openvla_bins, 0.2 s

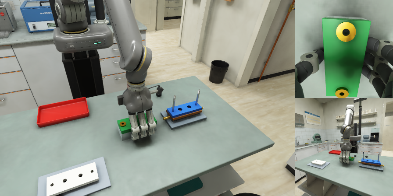R -39 104 715, -1 80 60, 39 56 -74, 71, tips 0 -49 176, 30 46 178, 0 46 178, -30 46 178. Base. Camera 545, 2 -80 -60

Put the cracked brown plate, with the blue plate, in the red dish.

128 121 124 128 128 128 121 128 128 128 128 128 128 128 128 128 128 128 128 128 128 128
